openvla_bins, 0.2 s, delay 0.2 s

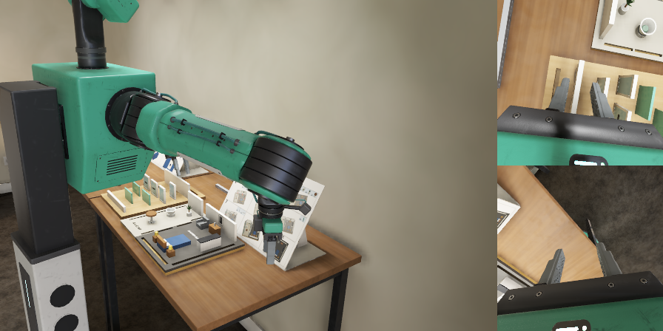R 55 242 1133, -3 94 33, 10 34 -94, 52. L -286 30 1796, 23 97 -4, -80 17 -57, 34. Base. Camera 757, 3 -94 -33

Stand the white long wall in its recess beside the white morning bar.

128 128 128 128 128 128 120 128 128 128 128 128 128 80 128 128 128
